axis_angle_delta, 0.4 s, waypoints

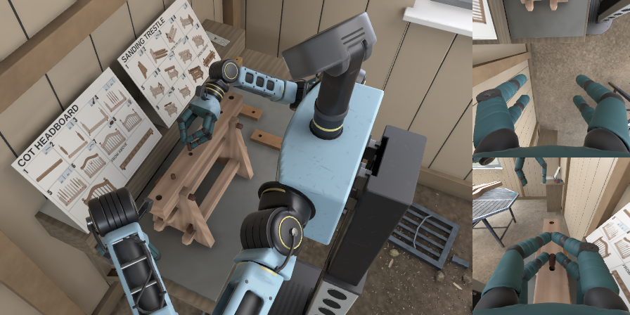R 395 6 366, 3 94 -34, 100 -4 0, 0, tips 19 -6 130, 19 7 131, -19 14 131, -19 -11 131. L 334 360 394, 10 -1 -99, -99 3 -10, 72, tips 19 44 131, 19 -44 131, -19 -44 131, -19 44 131. Base. Camera -14 578 1201, 26 -55 -80, -91 -42 0

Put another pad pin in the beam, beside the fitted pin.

right position: 0.0 0.1 -0.4; rotation: -0.62 0.31 0.72 0.1; gripper: 0.1; thumb: 0.0 0.2 -0.1; index: 0.0 -0.3 -0.1; middle: 0.0 -0.7 -0.2; ring: 0.0 0.7 -0.3
left position: 0.0 -0.1 0.0; rotation: 0.65 -0.52 0.55 0.8; gripper: 7.3; thumb: 0.0 0.0 0.0; index: 0.0 -0.1 0.0; middle: 0.0 0.0 0.0; ring: 0.0 0.1 0.0
base: 0.0 0.0 0.0
